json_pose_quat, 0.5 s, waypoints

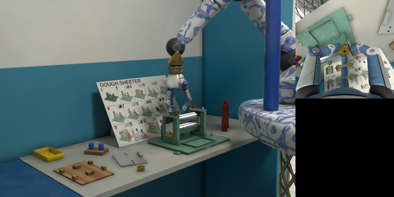R 155 439 155, 2 1 -100, 39 92 2, 35, tips 0 -26 146, 22 12 146, -22 12 146. Base. Camera -1122 774 407, 97 -17 -15, -18 -98 -3
{"arm": {"position": [0.155, 0.439, 0.155], "rotation": [0.006, 0.197, 0.980, 0.008], "gripper": 0.035, "thumb": [0.000, -0.026, 0.146], "index": [0.022, 0.012, 0.146], "middle": [-0.022, 0.012, 0.146]}, "base": [0.000, 0.000, 0.000]}

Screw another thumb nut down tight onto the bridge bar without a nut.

{"arm": {"position": [0.154, 0.440, 0.154], "rotation": [0.008, -0.386, 0.922, 0.002], "middle": [-0.023, 0.013, 0.146]}}
